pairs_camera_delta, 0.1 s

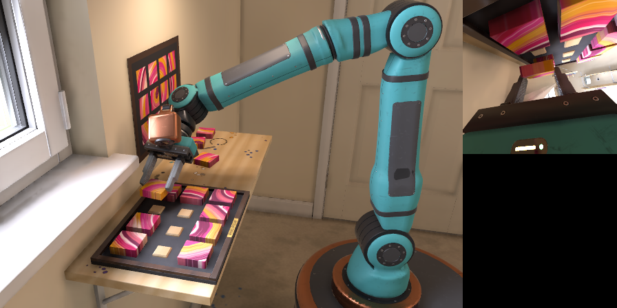R -171 67 948, -28 85 -44, 94 15 -30, 54. Camera 1372, 0 -91 -42

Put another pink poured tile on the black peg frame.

position x=-2 y=+17 z=-9 rotation rx=+0.2 ry=-5.1 rz=-3.0 grip=-10
